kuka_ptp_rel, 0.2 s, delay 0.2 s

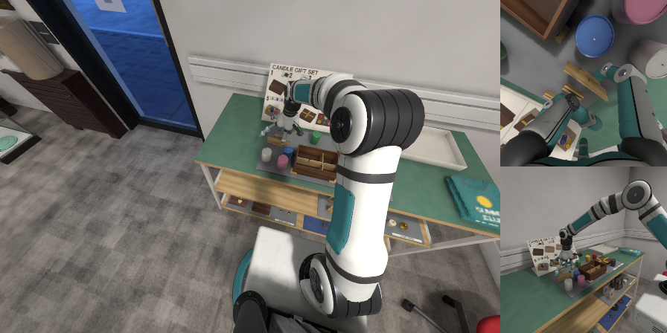R joints -20 31 89 0 55 -57, 631 209 89, 7 3 -100, 23 97 5, 158, tips 0 28 106, 37 -12 147, 68 94 130, -69 95 129, -37 -12 147. Torso joints 563. Base. Camera 11 207 697, 54 15 -83, 27 -96 0

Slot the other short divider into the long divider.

PTP_REL {A1 -0.15, A2 0.96, A3 -1.46, A4 -0.37, A5 1.52, A6 -1.85}
GRIP(158.1)
